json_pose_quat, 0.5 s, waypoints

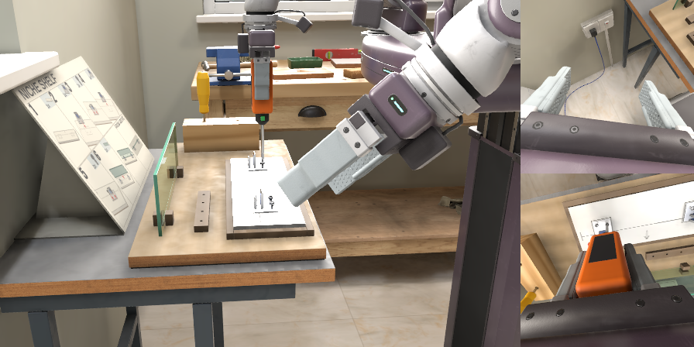R 344 -142 991, 1 0 -100, 2 100 0, 46. L 341 452 1016, 68 -25 -69, -55 -80 -24, 94. Base. Camera 435 901 1190, -8 -94 -34, -100 9 -1
{"right": {"position": [0.344, -0.142, 0.991], "rotation": [0.003, 0.010, 1.000, -0.001], "gripper": 0.046}, "left": {"position": [0.341, 0.452, 1.016], "rotation": [0.003, 0.865, -0.314, 0.391], "gripper": 0.094}, "base": [0.000, 0.000, 0.000]}

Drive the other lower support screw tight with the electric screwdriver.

{"right": {"position": [0.343, -0.142, 0.985], "rotation": [0.003, 0.010, 1.000, -0.002], "gripper": 0.037}}
